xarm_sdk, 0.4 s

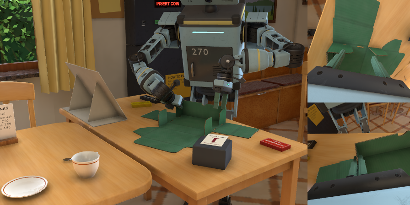R 386 -87 55, -79 21 -57, 25 97 0, 2. L 487 138 104, 26 -7 -96, 93 -24 27, 78. Base. Camera 2043 402 541, -90 -34 -26, -35 94 -1
right.set_servo_cartesian([386.4, -86.6, 55.3, 179.9, -55.1, 165.6])
right.set_gripper_position(16)
left.set_servo_cartesian([486.9, 137.7, 103.8, 164.4, 0.1, 75.8])
left.set_gripper_position(600)
base.move(0.0, 0.0, 0.0)

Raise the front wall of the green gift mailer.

right.set_servo_cartesian([363.2, -91.6, 55.2, 179.6, -55.4, 165.9])
right.set_gripper_position(0)
left.set_servo_cartesian([463.1, 132.8, 98.2, 164.5, 0.1, 75.8])
